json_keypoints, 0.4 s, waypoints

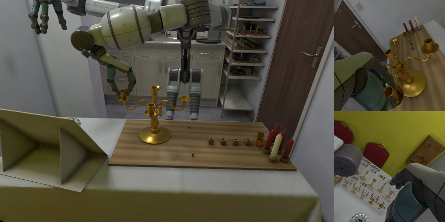R 604 -509 486, 0 0 -100, 100 0 0, 119, tips 21 -14 152, 30 130 154, 6 130 155. L 639 -220 239, -1 3 -100, 46 -89 -3, 19, tips 22 -37 153, 34 -76 154, 9 -76 154. Base. Camera 1419 96 565, -88 -14 -46, -16 99 1
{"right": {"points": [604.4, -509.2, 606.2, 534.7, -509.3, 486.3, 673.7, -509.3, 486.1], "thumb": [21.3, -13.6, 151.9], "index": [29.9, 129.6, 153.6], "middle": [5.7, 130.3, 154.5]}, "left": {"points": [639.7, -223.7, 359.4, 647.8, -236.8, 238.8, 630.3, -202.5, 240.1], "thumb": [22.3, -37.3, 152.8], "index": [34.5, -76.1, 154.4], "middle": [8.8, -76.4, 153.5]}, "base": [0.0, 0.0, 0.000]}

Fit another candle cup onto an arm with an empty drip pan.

{"right": {"points": [604.5, -509.3, 606.1, 534.8, -509.4, 486.2, 673.8, -509.3, 486.0], "index": [30.0, 129.5, 153.6], "middle": [5.7, 130.2, 154.5]}, "left": {"points": [640.0, -223.2, 358.9, 658.1, -231.8, 238.6, 621.5, -207.1, 239.4], "thumb": [23.1, -34.1, 152.9], "index": [34.6, -80.0, 154.8], "middle": [8.9, -80.3, 153.7]}, "base": [0.0, -0.1, 0.000]}
